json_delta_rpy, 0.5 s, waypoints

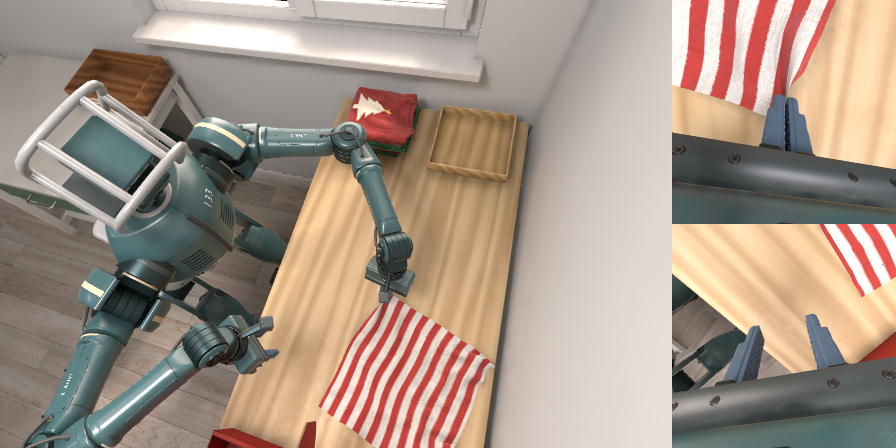R 353 -161 184, 13 22 -97, 89 -46 1, 46. L 539 73 47, -1 -31 -95, -100 6 0, 2. Base. Camera 661 -157 1045, -30 33 -89, 90 42 -14

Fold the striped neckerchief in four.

{"left": {"position": {"x": -20.7, "y": 67.2, "z": 0.2}, "rotation": {"roll": 0.8, "pitch": 0.3, "yaw": -6.1}, "grip": 0.00}}
